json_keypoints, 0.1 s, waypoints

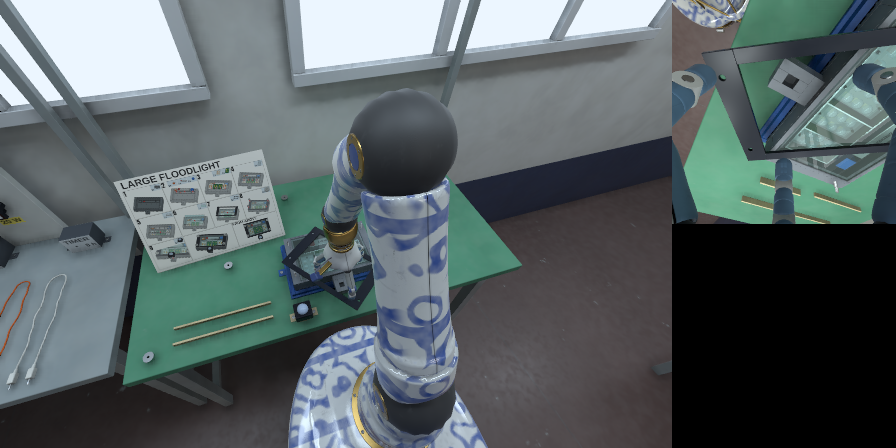R 381 -4 923, 1 -6 -100, 100 2 1, 115, tips 0 -65 147, 57 33 147, -57 33 147. Base. Camera 13 129 1605, 61 -19 -77, -29 -96 0
{"arm": {"points": [379.8, 2.6, 1042.4, 313.7, -5.7, 921.9, 448.7, -2.5, 923.3], "thumb": [0.0, -65.0, 146.9], "index": [57.0, 32.9, 146.6], "middle": [-57.0, 32.7, 146.5]}, "base": [0.0, 0.0, 0.000]}

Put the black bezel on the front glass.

{"arm": {"points": [377.5, -4.1, 1042.8, 320.2, -14.0, 922.4, 437.8, -7.5, 923.5], "thumb": [0.0, -55.5, 146.8], "index": [48.8, 28.0, 146.6], "middle": [-48.3, 28.0, 146.5]}, "base": [-0.6, 0.0, 0.000]}
